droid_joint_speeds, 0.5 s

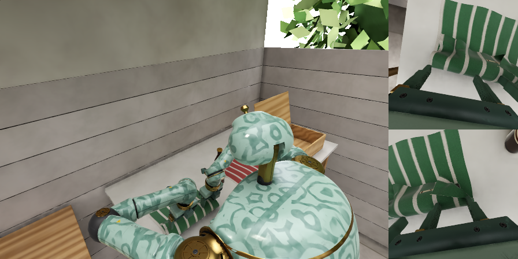R joints 110 25 -119 123 -134 80 -99, 421 -93 70, 25 -1 -97, -1 -100 1, 60. L joints 94 27 -99 125 97 -105 133, 410 74 88, 26 1 -97, 1 -100 0, 100. Torso joints 282. Base. Camera -129 394 827, 71 -55 -44, -63 -77 -5

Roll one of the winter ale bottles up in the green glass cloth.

[0.00, 0.00, -0.01, 0.03, -0.02, 0.00, 0.04, 0.46, -0.02, 0.00, -0.01, -0.01, -0.03, 0.01, 0.00, 0.09, 0.000, 0.000, 0.000, 0.000]
